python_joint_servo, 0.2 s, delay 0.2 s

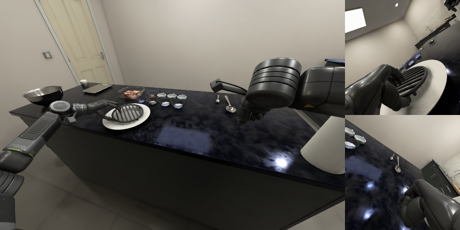R joints 127 30 -97 107 -106 89 -90, 530 -95 1030, 9 -2 -100, 96 -25 9, 0, tips 21 44 80, 17 48 125, 6 43 75, -10 40 66, -22 39 60. L joints 47 72 -21 67 131 -59 -65, 566 508 947, 47 -34 -82, -66 48 -58, 41, tips 15 -17 124, 21 -73 125, 4 -73 126, -12 -74 122, -28 -76 109. Torso joints 195. Camera 155 31 1297, 78 27 -56, 30 -95 -4
right.servo_j([2.217, 0.523, -1.700, 1.860, -1.857, 1.560, -1.578])
right.gripper.move(0.000)
right.move_thumb(0.021, 0.044, 0.080)
right.move_index(0.017, 0.048, 0.125)
right.move_middle(0.006, 0.043, 0.075)
right.move_ring(-0.010, 0.040, 0.066)
right.move_little(-0.022, 0.039, 0.060)
left.servo_j([0.818, 1.261, -0.368, 1.167, 2.283, -1.030, -1.128])
left.gripper.move(0.041)
left.move_thumb(0.015, -0.017, 0.124)
left.move_index(0.021, -0.073, 0.125)
left.move_middle(0.004, -0.073, 0.126)
left.move_ring(-0.012, -0.074, 0.122)
left.move_little(-0.028, -0.076, 0.109)
torso.move(0.195)

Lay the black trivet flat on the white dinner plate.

right.move_thumb(0.022, 0.045, 0.081)
right.move_index(0.017, 0.049, 0.125)
right.move_ring(-0.010, 0.040, 0.067)
right.move_little(-0.022, 0.039, 0.059)
left.servo_j([0.785, 1.297, -0.342, 1.175, 2.315, -1.044, -1.133])
left.gripper.move(0.045)
left.move_thumb(0.015, -0.016, 0.124)
left.move_index(0.021, -0.078, 0.126)
left.move_middle(0.004, -0.078, 0.125)
left.move_ring(-0.012, -0.079, 0.122)
left.move_little(-0.028, -0.081, 0.109)
